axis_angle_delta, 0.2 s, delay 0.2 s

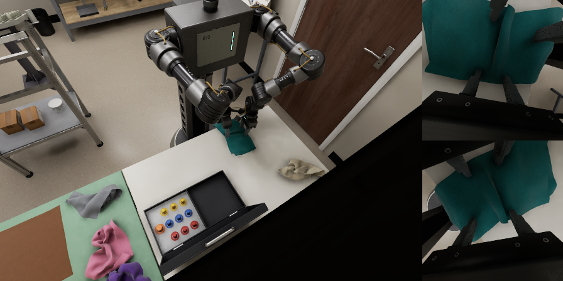R 345 -44 862, 19 5 -98, 94 -30 17, 72. L 384 53 855, 0 -11 -99, -98 18 -2, 48. Base. Camera 896 -499 1835, -46 30 -84, 49 87 5

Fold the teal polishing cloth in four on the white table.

right position: 0.0 0.0 -0.2; rotation: -0.14 -0.79 -0.60 0.4; gripper: 7.2
left position: 0.0 0.0 -0.2; rotation: -0.24 -0.96 0.13 0.2; gripper: 4.8
base: 0.0 0.0 0.0
